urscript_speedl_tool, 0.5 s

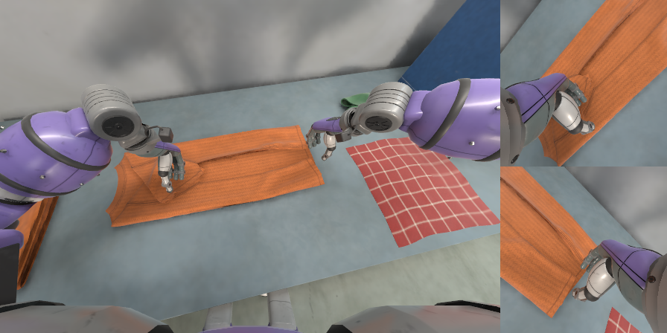R 213 440 291, 8 98 -20, -41 22 89, 45, tips 15 16 124, 21 77 125, 4 77 125, -12 78 121. L -206 420 178, 1 81 -58, -4 -58 -81, 45, tips 15 -17 125, 21 -77 125, 4 -77 125, -12 -77 122. Base. Head 0 62. Camera 1323, 0 88 47, 100 0 0

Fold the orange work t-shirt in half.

speedl(in_tool([0.005, -0.037, 0.008, -0.09, -0.11, -0.55]), a=5) # right
rq_move(135) # right
set_thumb([0.000, 0.000, 0.000]) # right
set_index([0.000, 0.000, 0.000]) # right
set_middle([0.000, 0.000, 0.000]) # right
set_ring([0.000, 0.000, 0.000]) # right
speedl(in_tool([0.110, -0.109, -0.088, 0.29, -0.28, 0.49]), a=5) # left
rq_move(135) # left
set_thumb([0.000, 0.000, 0.000]) # left
set_index([0.000, 0.000, 0.000]) # left
set_middle([0.000, 0.000, 0.000]) # left
set_ring([0.000, 0.000, 0.000]) # left
set_base([0.000, 0.000, 0.000])
set_head([0.00, 0.00])
